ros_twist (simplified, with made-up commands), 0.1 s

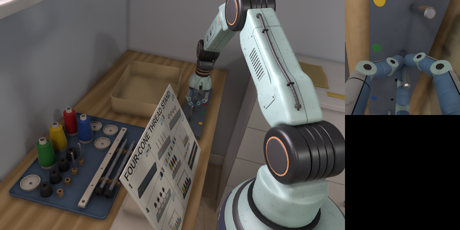R 259 -524 66, 4 1 -100, 94 -33 3, 1, tips 0 -6 145, 9 6 146, -8 5 145. Base. Camera 185 462 751, 13 -78 -61, -96 -24 10

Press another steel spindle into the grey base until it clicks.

twist: {linear: {x: 0.000, y: 0.000, z: 0.000}, angular: {x: 0.00, y: 0.00, z: 0.00}}
gripper: {position: 0.000}
thumb: {thumb_x: -0.005, thumb_y: -0.055, thumb_z: 0.025}
index: {index_x: 0.100, index_y: 0.045, index_z: 0.060}
middle: {middle_x: -0.085, middle_y: 0.035, middle_z: 0.045}
cmd_vel: {linear: {x: 0.000, y: 0.000}, angular: {z: 0.00}}
